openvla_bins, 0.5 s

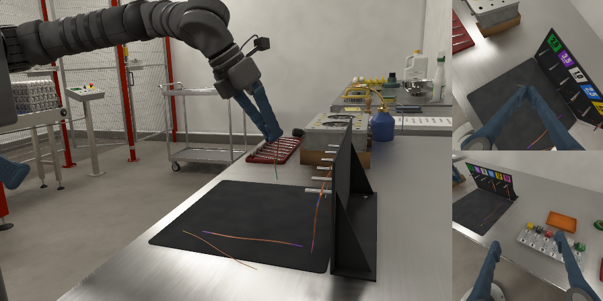R -239 33 355, 80 58 17, 16 7 -98, 124. L 95 -34 727, 54 78 32, 40 9 -91, 0. Camera 299, -5 -97 -25

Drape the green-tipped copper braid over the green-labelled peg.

128 128 128 128 128 128 255 173 109 146 156 187 103 0
